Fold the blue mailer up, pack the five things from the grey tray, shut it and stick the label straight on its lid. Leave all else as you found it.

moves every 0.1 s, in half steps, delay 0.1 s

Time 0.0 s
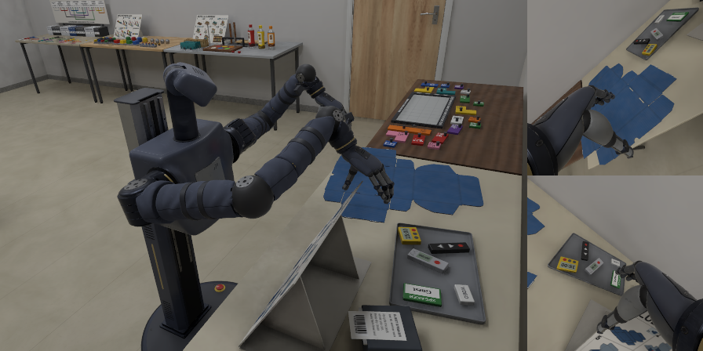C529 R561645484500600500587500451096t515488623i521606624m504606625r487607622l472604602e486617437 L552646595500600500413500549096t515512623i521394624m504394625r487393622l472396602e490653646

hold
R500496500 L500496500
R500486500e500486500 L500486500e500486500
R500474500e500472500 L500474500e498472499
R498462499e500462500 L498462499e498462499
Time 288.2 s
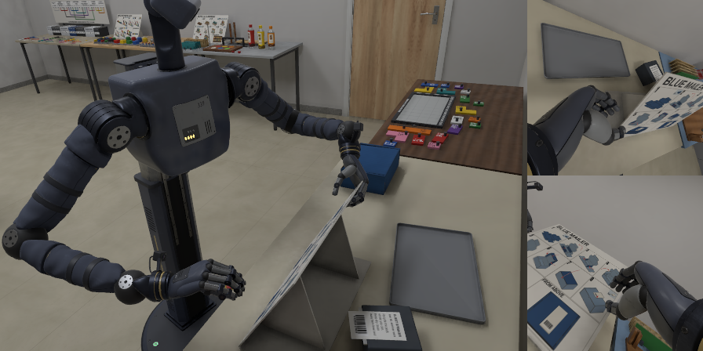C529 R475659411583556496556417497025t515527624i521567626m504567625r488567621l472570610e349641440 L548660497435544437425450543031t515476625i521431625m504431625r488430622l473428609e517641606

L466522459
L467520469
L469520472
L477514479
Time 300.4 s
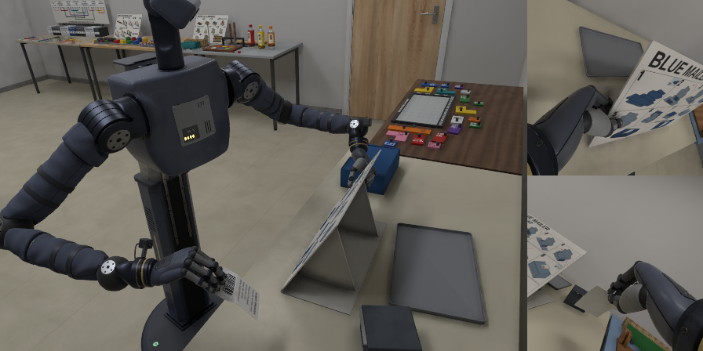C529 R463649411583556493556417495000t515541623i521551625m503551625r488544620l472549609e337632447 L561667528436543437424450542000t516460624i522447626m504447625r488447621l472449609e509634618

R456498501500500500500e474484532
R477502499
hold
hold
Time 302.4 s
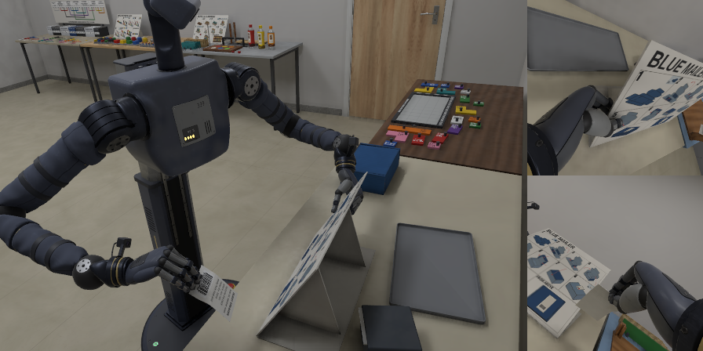C529 R454649411583556493556417495000t514540623i517551625m504550625r488544620l472549609e333630451 L542667491434543438426450545000t516460624i522447626m504447625r488447621l473450609e517645601

L481500465
L487500475
L492500485
L496500493
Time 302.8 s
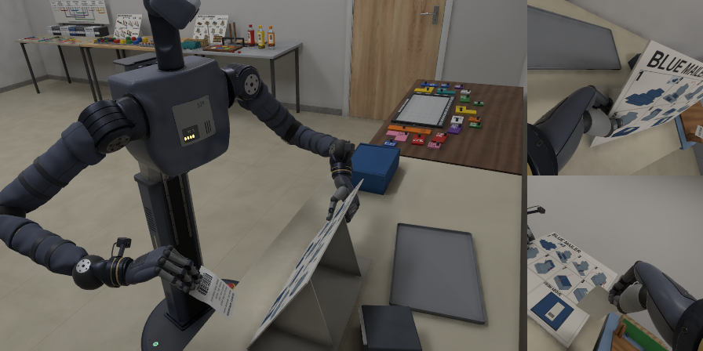C529 R454649411583556493556417495000t514540623i517551625m504550625r488544620l472549609e333630451 L538668484434543438426450545000t516460624i522447626m504447625r488447621l473450609e517648597

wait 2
Lt501486495i498509497m500503499r500501500l500500499
Lt500495499i499503499m500501500l500500499
Rt501517493i503485493 Lt500501500i500499500m500499500r500499500l500499500
L500500500502502501500t500502500i501498500m500498500r500498500l500498501
Lt500503500i501497500m500496500r500496500l500496501
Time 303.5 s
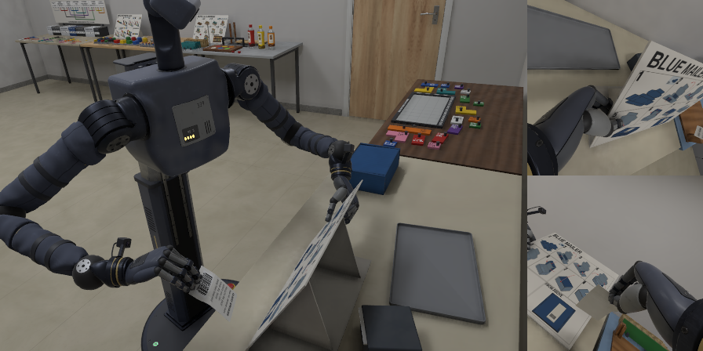C529 R454649411583556493556417495000t514540623i517550625m504550625r488544620l472549609e333630451 L538668483434543439426450545001t516462625i521446626m504446625r488447622l473449609e517648596

L500500500500500500500t500504500i501496500m500495500r500495500l500495500
Lt500510500i500487500m500489500r500492499l500486500
Li499490500r500492500l500489500
Lr500492500
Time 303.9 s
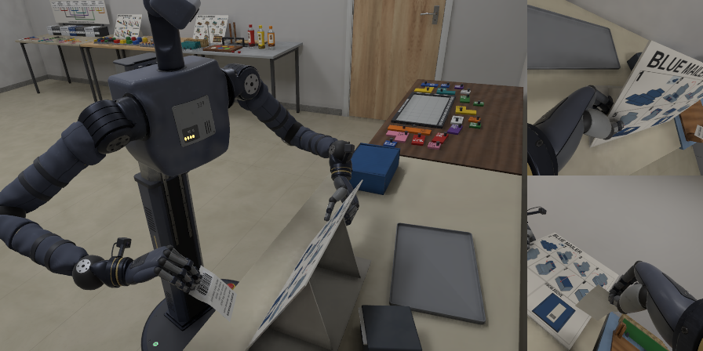C529 R454649411583556493556417495000t514540623i517550625m504550625r488544620l472549609e333630451 L538668483434543439426450545012t515467625i522440626m504440625r488441621l473443609e517648596

Ll500494500
hold
hold
R500498500 L503498505
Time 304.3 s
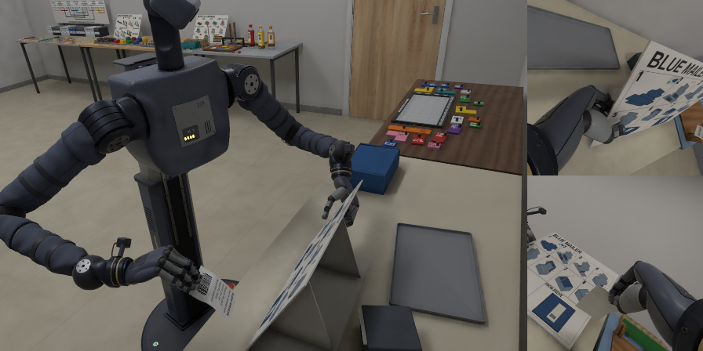C529 R454649411583556493556417495000t514540623i517550625m504550625r488544620l472549609e333630451 L538668483434543439426450545024t515473625i521434626m504434625r488434621l473432609e517648596

R498494501 L523484528500496500500
R497488503 L542468554500494500500
R497486503 L539464572501496498500e497462553
R497486503 L518468579501500496500
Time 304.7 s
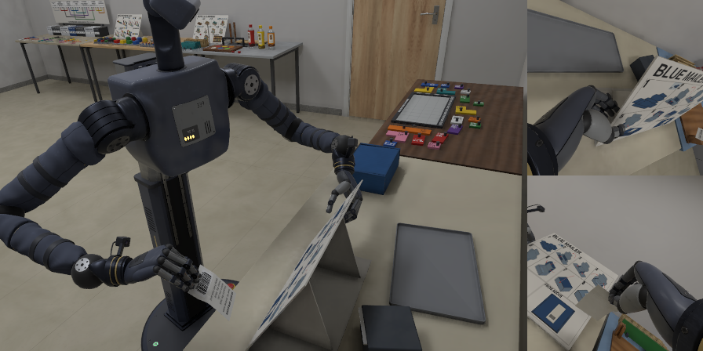C529 R454648411583556493556417495000t514540623i517550625m504550625r488544620l472549609e333629451 L542664489435543437425450543024t516473625i521434626m504434625r488433621l473431609e518644601

R495486503t500517493i502484493 L475480568502504488500
R495486503 L437494550504508478500
R493486502i501486494 L414502535506510475500
R496486501i498492497m500493496 L410506521504512472500
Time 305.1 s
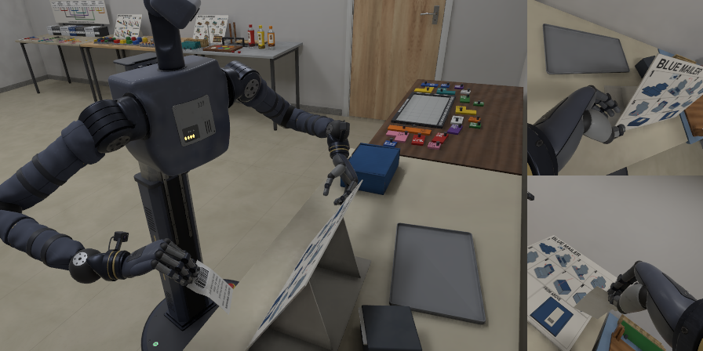C529 R453645412583556493556417495000t514540624i522549625m504551625r488544620l472549609e332627451 L539660504438551440421456543024t516473625i521434626m504434625r488433621l473431609e512636615

R498486501i497496498m500492496 L418510488504512472500
R498488501 L430512454506510475500e489546466
R498494499t502517493i498492496m501493496 L442514428505510476500e501568434
Ri498488495 L449512418504510478500e503574415
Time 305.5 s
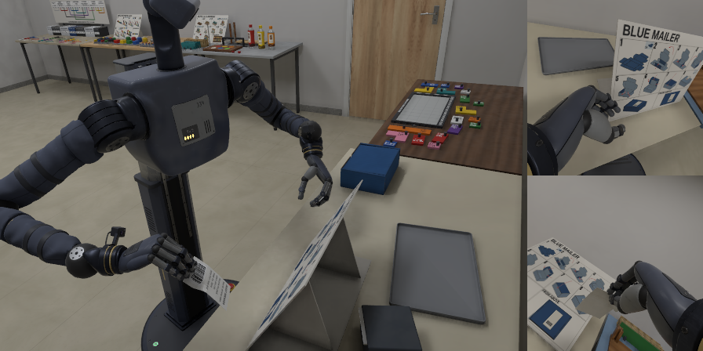C529 R452642412583556493556417495000t513540623i522550625m503551625r488544620l472549609e330625451 L519663500447566447417473549024t516473625i521434626m504434625r488433621l473431609e504644612

R500500500 L454512417504508478500e499572406
L456512424504508478500
L472506454502504486500
Rt503517493m501492496 L492500485
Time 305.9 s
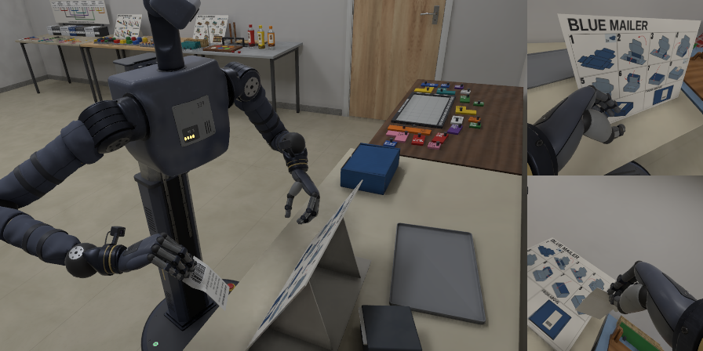C529 R452642412583556493556417495000t513540623i522549625m503551625r488544620l472549609e330625451 L510666483455576452417484554024t516473625i521434626m504434625r488433621l473431609e503656594

L500500500
hold
hold
hold
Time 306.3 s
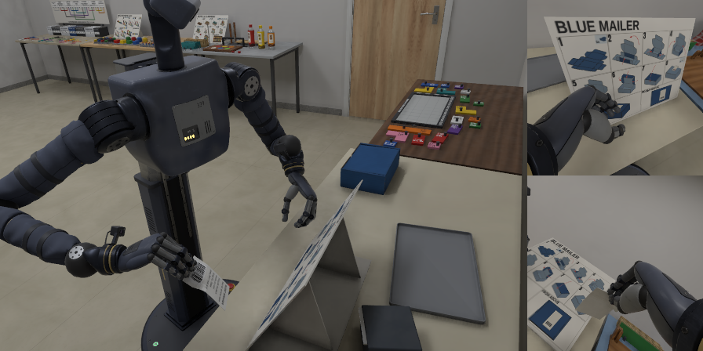C529 R452642412583556493556417495000t513540623i522549625m504551625r488544620l472549609e330625451 L510666483456576452417485554024t516473625i521434626m504434625r488433621l473431609e503657594

Rt504518493 B500500498
B500500492
B500500484
B500500475
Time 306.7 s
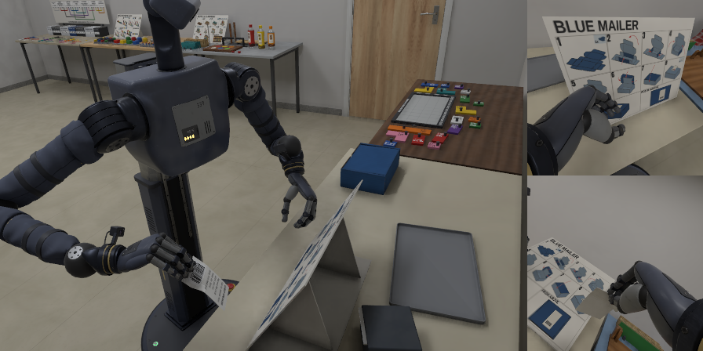C529 R451642412583556492556417495000t513540623i522550625m504551625r488544620l472549609e330625452 L509666482455576453417485554024t516473625i521434626m504434625r488433621l473431609e504657593

R498500499 B500500466
L498500499500502500500 B500500458
B500500451
R498500499t505518493i498488495 B500500444
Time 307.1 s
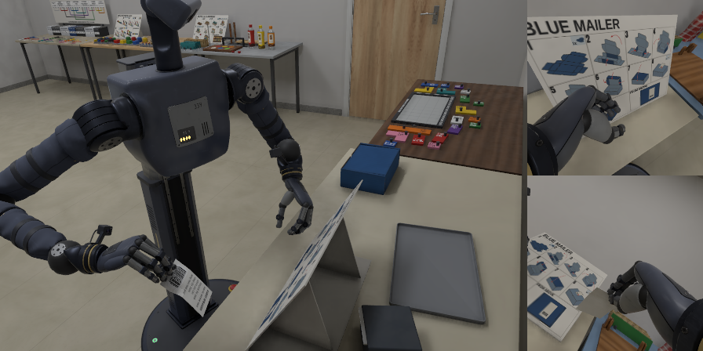C529 R437642410581556483555417488000t513540623i522550625m504551625r488544620l472549609e320625466 L503666472450576459425485564024t516473625i521434626m504434625r488433621l473431609e512656582

B500500438
B500500433
B500500429
R499500502 L501500498 B500500425
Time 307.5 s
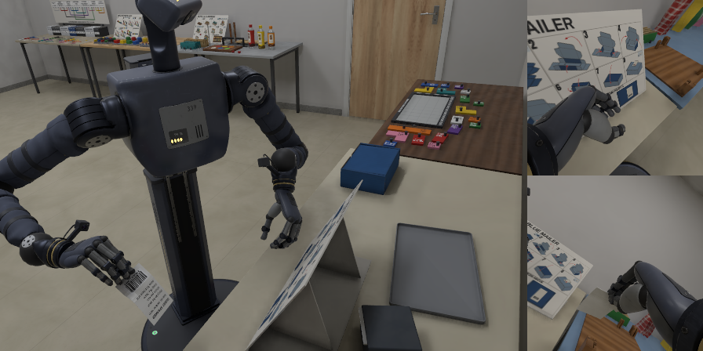C529 R413642409576556468551417478000t513540623i521550625m504551625r488544620l472549609e309624488 L490666458443576469439485577024t516473625i521434626m504434625r488433621l473431609e520656563

B500500422
L498500499 B500500420
B500500418
B500500418
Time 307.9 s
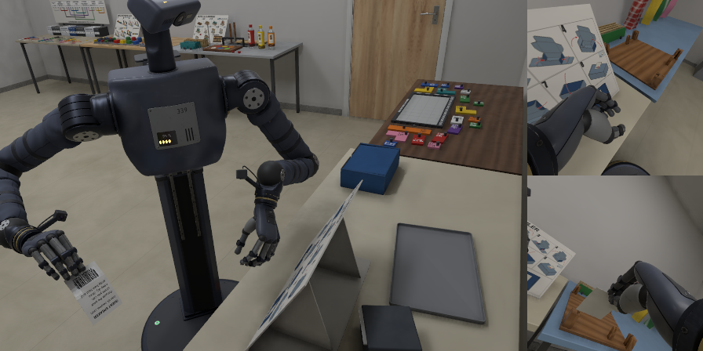C529 R385642416566556450545417466000t513540623i521550625m504551625r488544620l472549609e302624518 L471666444437576484459485590024t516473625i521434626m504434625r488433621l473431609e525657539

B500500419
B500500421
Rt506518493i499487494 B500500423
B500500427
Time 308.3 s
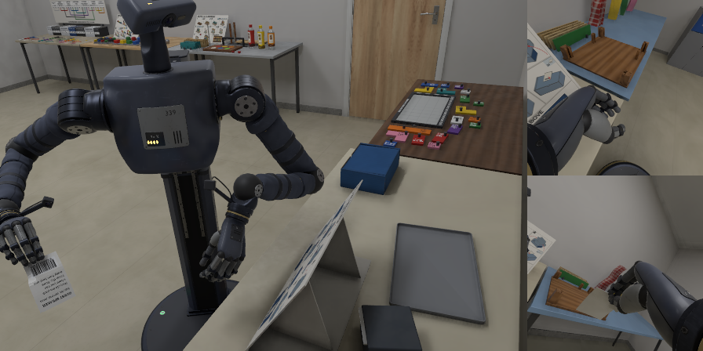C529 R358642429552556436535417457000t513540623i521550625m504551625r488544620l472549609e303624547 L448666436435576500482485597024t516473625i521434626m504434625r488433621l473431609e524657514

B500500431
B500500436
L502500501 B500500442
B500500449
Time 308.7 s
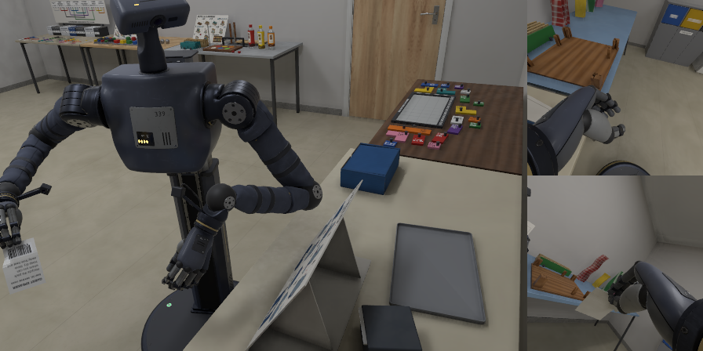C529 R338642445538556426525417450000t514540624i521549625m504551625r488544620l472549609e308624571 L429666433436576513502485599024t516473625i521434626m504434625r488433621l473431609e519657495

B500500456
B500500464
R501500498 B500500472
L502500501 B500500480
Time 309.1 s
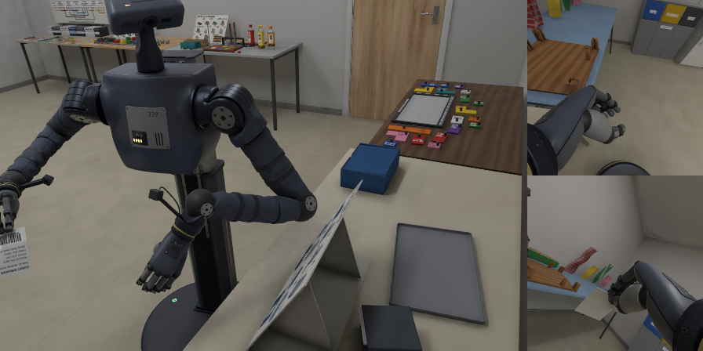C529 R328642456528556422519417447000t514540624i521549625m504551625r488544620l472549609e314625584 L416666433438576521515485598024t516473625i521434626m504434625r488433621l473431609e515657484

B500500489
R502498499 L502498499 B499500496
B495500500
B487500501
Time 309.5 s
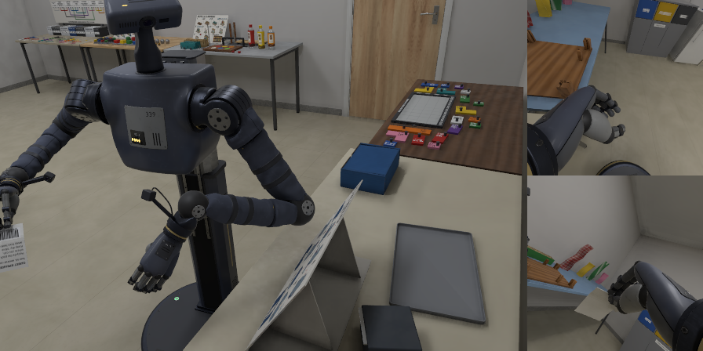C529 R326642459526556421517417447000t514540624i521549625m504551625r488544620l472549609e315624587 L414666433439576523518485597024t516473625i521434626m504434625r488433621l473431609e514656483

Rt507518493 B479500501
B472500501
B465500501
B458500501
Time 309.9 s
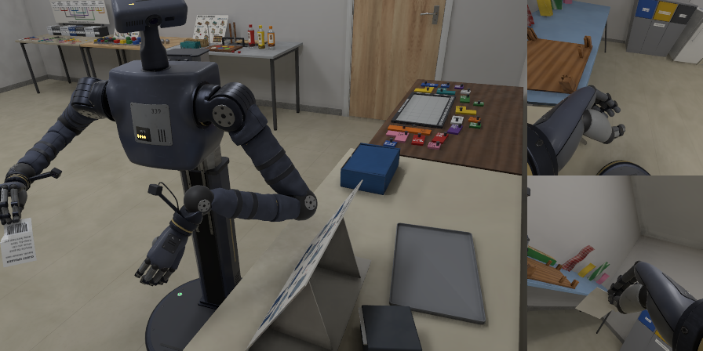C529 R330642468526556421518417447000t514540624i521549625m504551625r488544620l472549609e319624598 L417666443439576523518485597024t516473625i521434626m504434625r488433621l473431609e518656494

B452500501
B447500501
B442500502
B438500502
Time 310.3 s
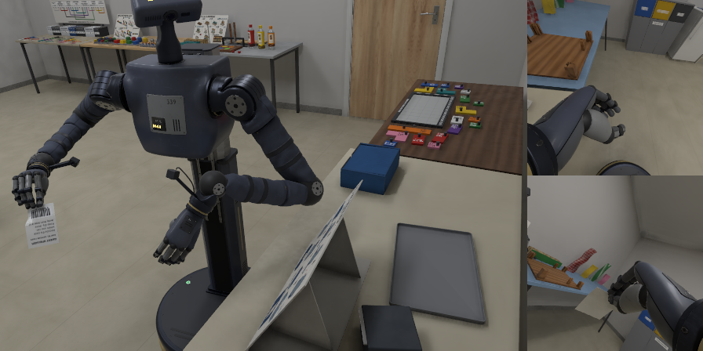C529 R336642486526556421518417447000t514540624i521549625m504551625r488544620l472549609e324624613 L424666460439576523517485597024t516473625i521434626m504434625r488433621l473431609e524656510

B435500502
B432500501
B430500501
B429500501
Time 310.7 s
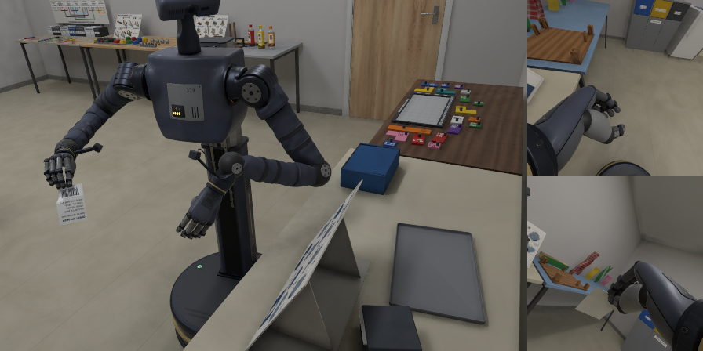C529 R347642516527556422518417447000t514540624i521549625m504551625r488544620l472549609e336624647 L435666491439576522517485597024t516473625i521434626m504434625r488433621l473431609e536656545

R500500500 B429500502
B430500502
B431500502
B433500501
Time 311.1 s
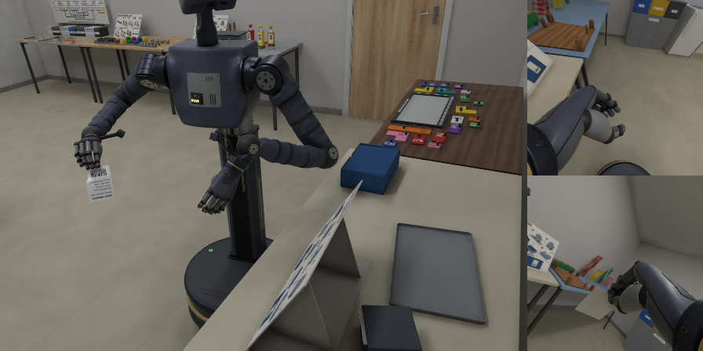C529 R357642541527556422518417447000t514540624i521549625m504551625r488544620l472549609e343625668 L445666517439576522516485598024t516473625i521434626m504434625r488433621l473431609e544656567

B437500501
B441500501
B445500501
B451500501
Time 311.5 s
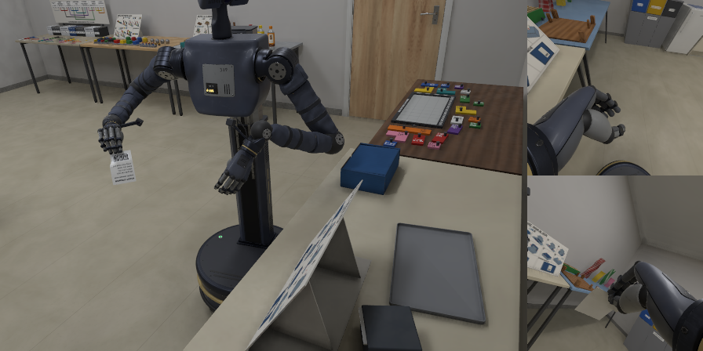C529 R367641570527556422518417447000t514540624i521549625m504551625r488544620l472549609e354625700 L455666546438576522516485598024t516473625i521434626m504434625r488433621l473431609e555656600

B457500501
B463500501
L499502498 B470500501
B477500501
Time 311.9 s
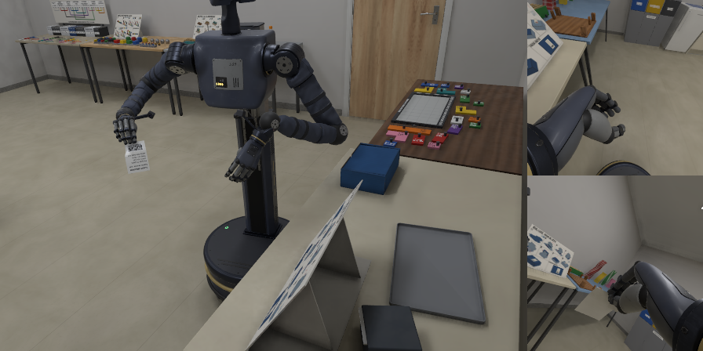C529 R373641587527556422518417447000t514540624i521549625m504551625r488544620l472549609e359625715 L461666563438576521516485598024t516473625i521434626m504434625r488433621l473431609e561656616

B485500500
B492500500
Rt508518493i499487494 B498500502
B500500507
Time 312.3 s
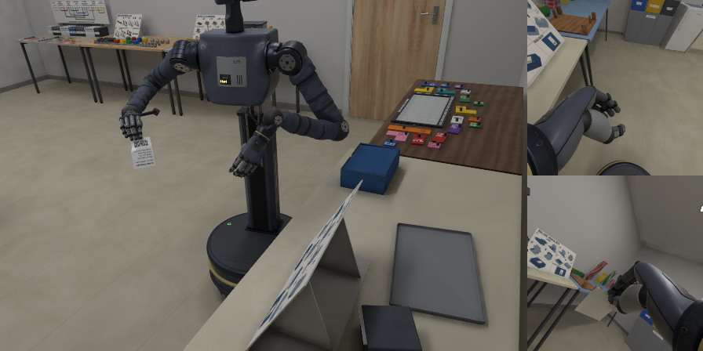C529 R375641592528556422519417447000t514540624i521549625m504551625r488544620l472549609e361625719 L463666569438576521516485598024t516473625i521434626m504434625r488433621l473431609e562656620

B501500514
B500500522
L502500501500498500500 B500500530
B500500537
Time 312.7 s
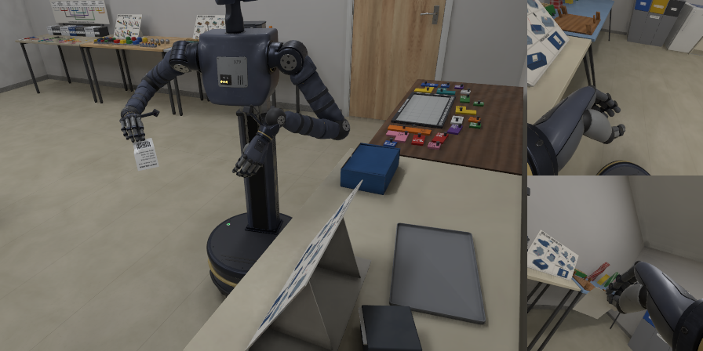C529 R378642588531556423521417448000t517539624i525548625m504551625r488544620l472549609e359625715 L467666568438576519512485598024t516473625i521434626m504434625r488433621l473431609e564656623

R502500499 L502500501 B500500544
B500500550
B500500555
B500500561
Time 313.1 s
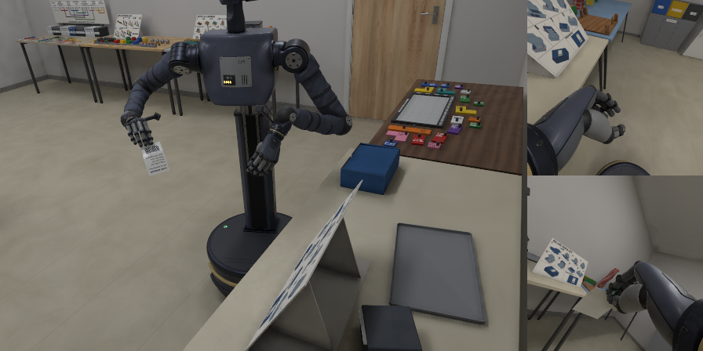C529 R389642577540556428527417451000t517539624i525548625m504551625r488544620l472549609e353625699 L480666568436576510498485599024t516473625i521434626m504434625r488433621l473431609e569656636

B500500566
R501500498 B500500570
B500500573
L502500501 B500500577
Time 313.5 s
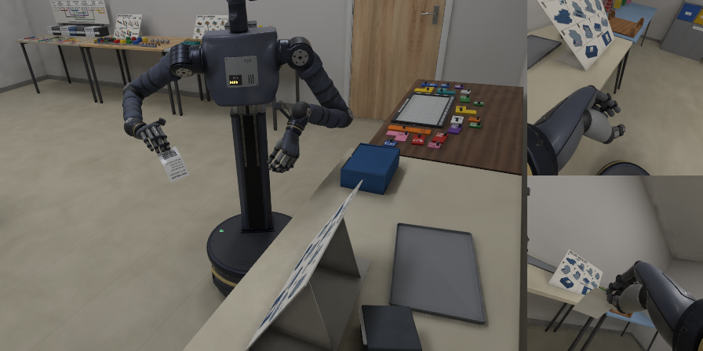C529 R411642560556556439537417458000t517539624i525548625m504551625r488544620l472549609e349625668 L502666573435576495476485596024t516473625i521434626m504434625r488433621l473431609e573656662

B500500580
Rt505519493i494486494m501492496 B500500582
B500500583
B500500583
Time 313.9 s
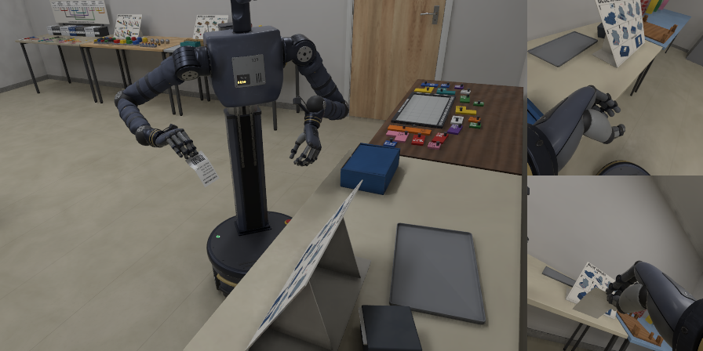C529 R439642549569556454546417469000t517539624i525548625m504551625r488544620l472549609e352625638 L524666583438576480453485587024t516473625i521434626m504434625r488433621l473431609e571656687

B500500583
B500500582
B500500581
B500500579
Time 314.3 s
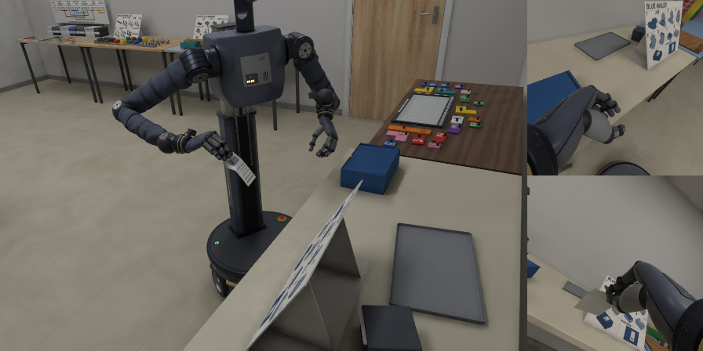C529 R465642544577556470552417480000t516538624i524547625m504550625r488544620l472549609e359625616 L540666596444576467435485575024t516473625i521434626m504434625r488433621l473431609e565656705

B500500576
B500500572
B500500568
B500500563
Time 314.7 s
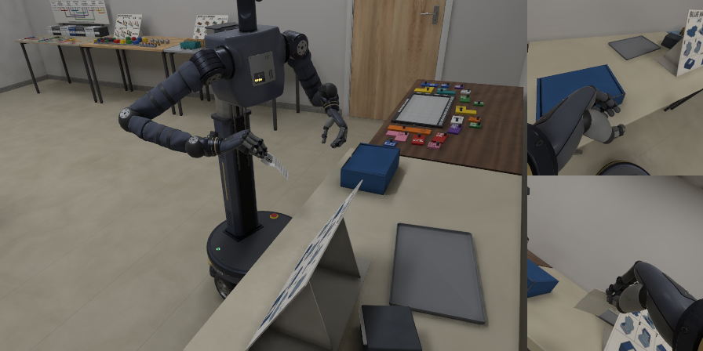C529 R497642547582556491556417494000t516538624i524547625m504550625r488544620l472549609e378625586 L556666616454576453418485556024t516473625i521434626m504434625r488433621l473431609e550656730

B500500558
B500500552
Rt505521492i495487493 B500500546
R498500499 B500500540
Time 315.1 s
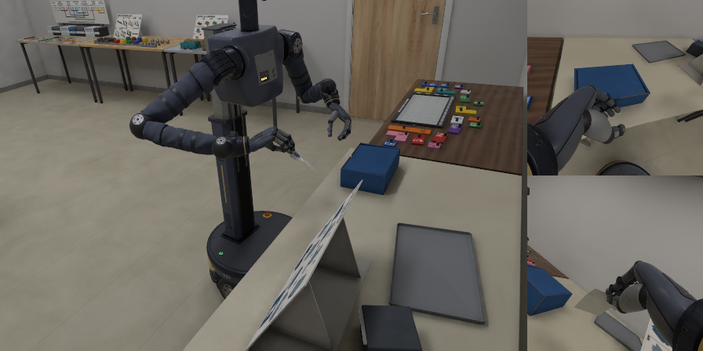C529 R517642553583556505556417504000t516538624i524547625m504550625r488544620l472549609e392625572 L563666632463576446410485541024t516473625i521434626m504434625r488433621l473431609e539656742

L499500498 B500500533
B500500526
Rt506519492i499486494 B500500519
R498500499 B500500511
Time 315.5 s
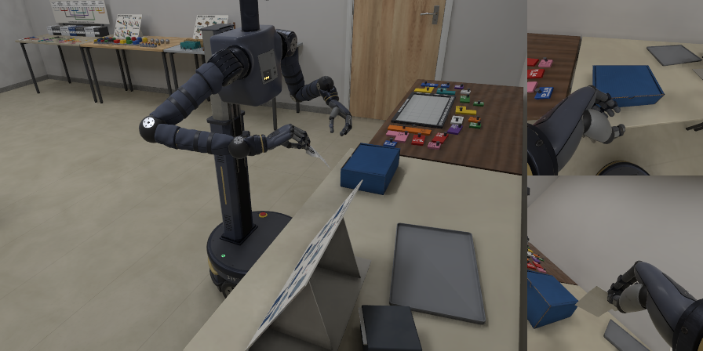C529 R526642557582556513555417508000t516539624i520549625m504550625r488544620l472549609e399625567 L566666639468576443407485533024t516473625i521434626m504434625r488433621l473431609e533656746

hold
hold
R505500504500502500500 L502500499501504498500t499498500i500503500m500501500l500501500 B500500500
R534504521500510500500t503518493i502486494m500496498 L521498494503518490500t499493500i500507500m500505500r500504500l500505500
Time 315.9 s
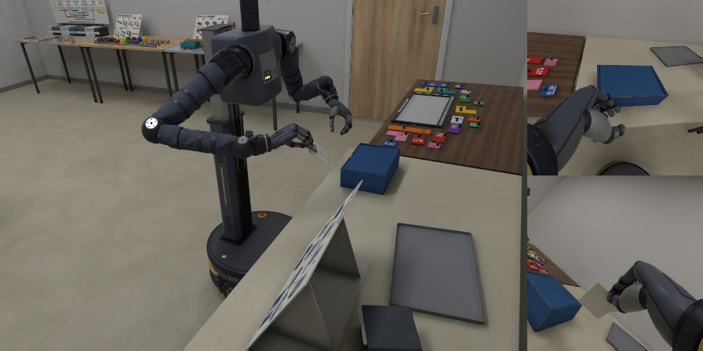C529 R528642558582556514555417510000t517540624i517550625m504548624r488544620l472549609e401625565 L566666641469576443406485531024t516473625i521434626m504434625r488433621l473431609e532656747

R565510540500520500500 L541496487505534483500
R579512549499524502500 L553494484506542481500t500494500i500507500m500505500r500504500l500505500
R581512549499524502500 L553494484506544481500t500495500i500507500m500505500r500504500l500505500
R579512549498526501500t502518493 L549494483504542478500t500495500i500507499m500505500r500504500l500505500
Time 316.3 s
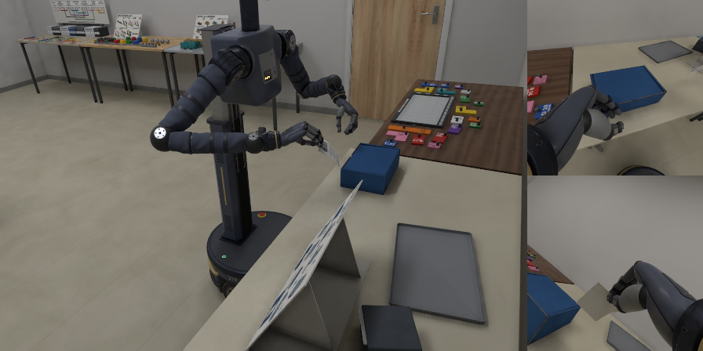C529 R542644566582557502557418502000t517540624i517550625m504548624r488544620l472549609e412638566 L575666639465582454416494554010t515466625i521442626m504439625r488438621l472437609e549650747

R577510550498526501500 L549492483504542478500t500495500i500507499m500506500r500504500l500505500
R577510550500524500500 L548492485504542478500t500495500m500506500r500504500l500505500
R581512551500524500500t501518493i503485494 L548494485504542478500t500495500m500506500r500504500l500505500
R580512553499524502500e601576582 L548496485506544479500t500495498i499503499m500501499r500507500l500505500
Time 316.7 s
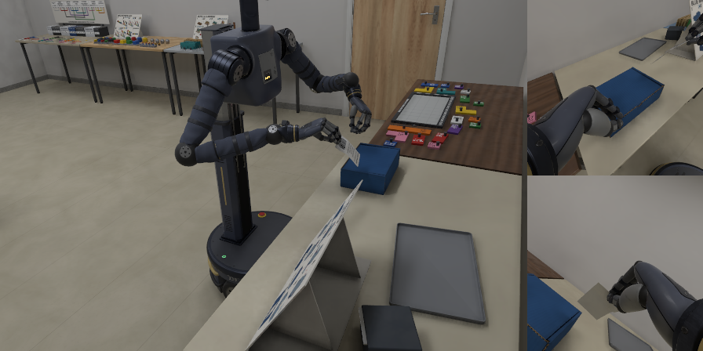C529 R557646575581557488556418492000t517540624i517550625m503548624r488544620l472549609e426653572 L584664636466588467434503575000t515461625i521449626m504445626r488442621l472442609e559645744

R578512555499524502500e598562598 L548494485506544479500t501489496i499506498m501502499
R573516555500524500500t500518492i503485493m501497498e593548616 L547494483504542478500t501489496
R570520561500524500500e586532603 L545494482504542478500t501495499i500504499m500501500
R566522566499522502500e580516574 L544494484504542478500
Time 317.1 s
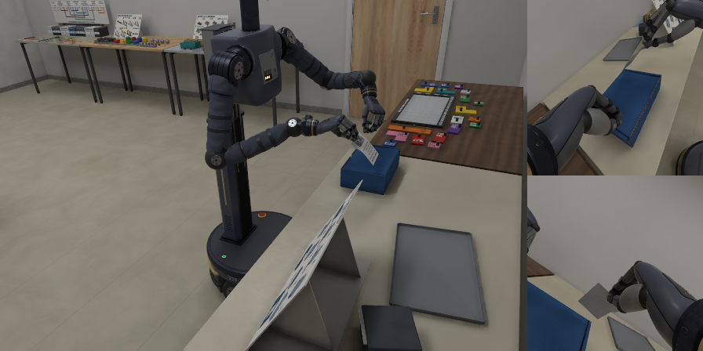C529 R576650588577557471554418481000t516540624i517550625m504548624r488544620l472549609e452669599 L596664633474595483467508594000t514457624i521448626m504448625r488449621l472447609e572639733

R560522564500520500500e575506548 L546494485507544477500
R546518549498516499500e560502522 L546494485507544477500t501496499i499503499
R528510531498510499500t499518493i503484493e543498503 L544494484504542478500
R512504516500504500500e522498496 L544496484504542478500
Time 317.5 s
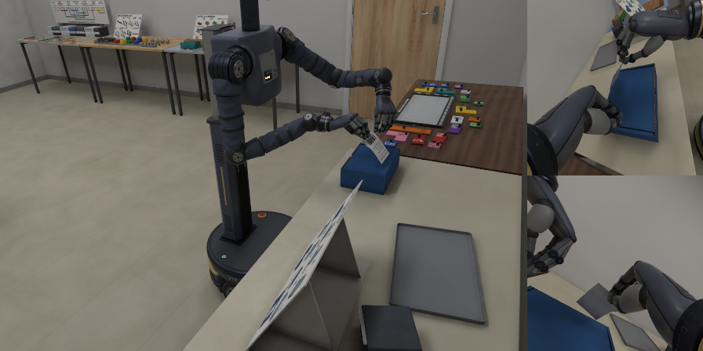C529 R587654599572557461551418474000t516540624i517550625m504549624r488544620l472549609e464669606 L606663630484598493496507600000t514458625i521449626m504448625r488449621l472447609e578635725

R503502505 L542496485506542479500i500503499
L533496489505532483500
L523496494503520489500t501496499i500503499
Rt498518493i502483493 L511498499502510494500
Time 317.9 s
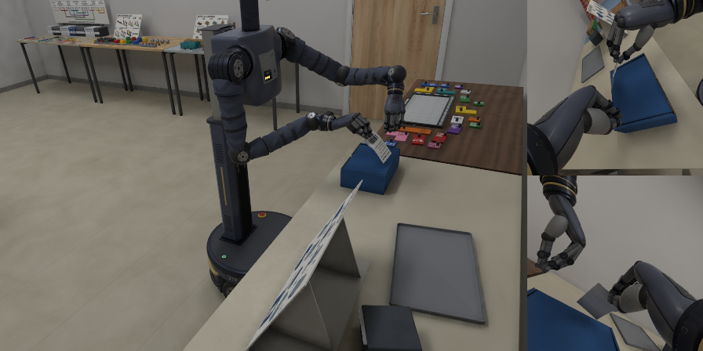C529 R589655600571557460551418473000t515540624i517550625m504549624r488544620l472549609e466669605 L616662627498600500528501596000t514458625i521448626m504448625r488449621l472447609e584629714

hold
hold
Ri498488494
Rt498519492i497490496m501493497
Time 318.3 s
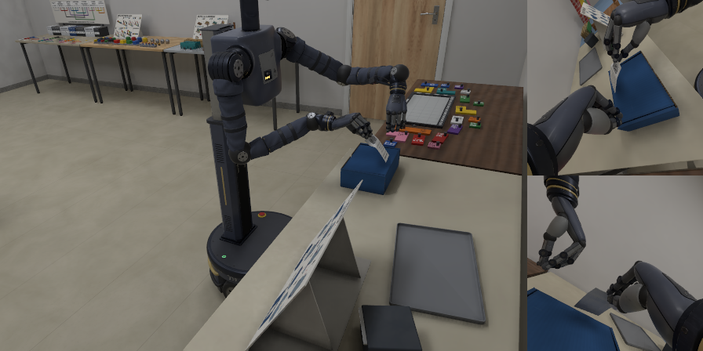C529 R589655601571557460551418474000t515539624i523548625m504551625r488544620l472549609e466669605 L616662627500600500530500595000t514458625i521448626m504448625r488449621l472447609e584629713

hold
L500500500
Rt500518492i499487494
hold
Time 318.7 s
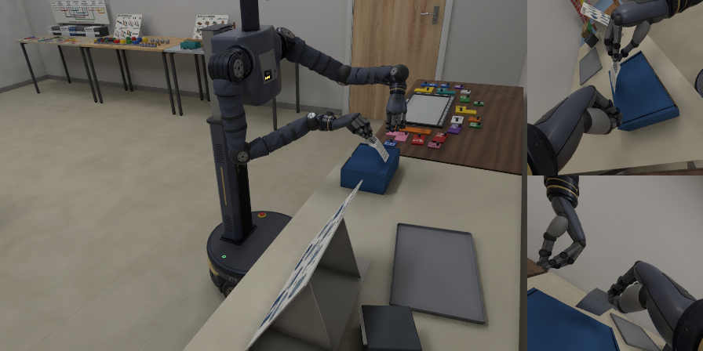C529 R589655601571557460551418474000t514540624i520549625m505551626r488544620l472549609e466669605 L616662627500600500530500595000t514458625i521448626m504448625r488449621l472447609e584629713

hold
Ri502486493
hold
Li500502499
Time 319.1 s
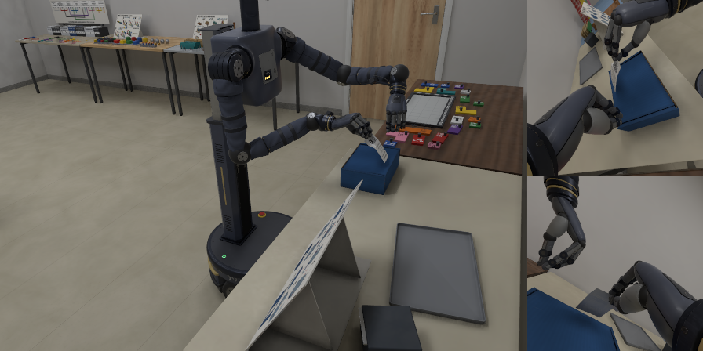C529 R589655601571557460551418474000t513539624i519549625m505550625r488544620l472549609e466669605 L616662627500600500530500595000t514458625i521448626m504448625r488449621l472447609e584629713

Rt502519493i498491496m500493496
Li500503499
Lt501496498
Rt503519493i499489495
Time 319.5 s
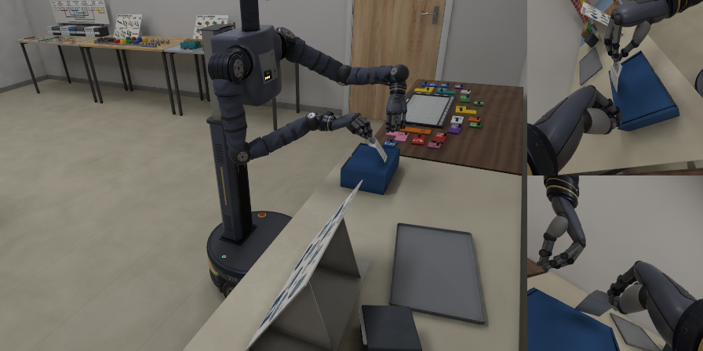C529 R589655601571557460551418474000t513539624i520549625m505551626r488544620l472549609e466669605 L616662627500600500530500595000t514457625i522448626m504448625r488449621l472447609e584629713

hold
R500500500501502498500
R493514502500504494500e493500488
R486530504500504487500e488500471
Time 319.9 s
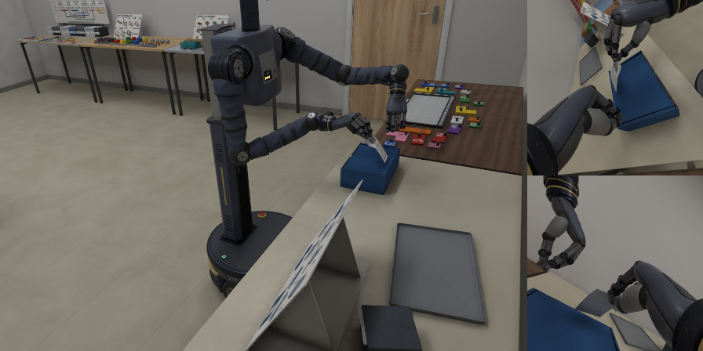C529 R589655600571557460550418473000t513540624i520549625m505551626r488544620l472549609e466669606 L616662627500600500530500595000t514457624i522448626m504448625r488449621l472447609e584629713

R482536503500504485500t504519493e486498462
R482536505500504485500e492496464
R481534507497504482500e493496473
R481534509495502482500t505519492m500492495
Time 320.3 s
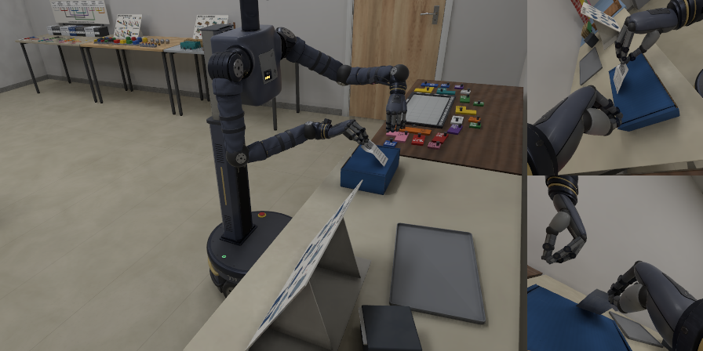C529 R585662602576548457540413472000t513540624i520549625m505551626r488544620l472549609e464668597 L616662627500600500530500595000t514457624i522448626m504448625r488449621l472447609e584629713

R483534509495502482500
R483534509495502482500
R483534509493502483500
R485536508492500485500
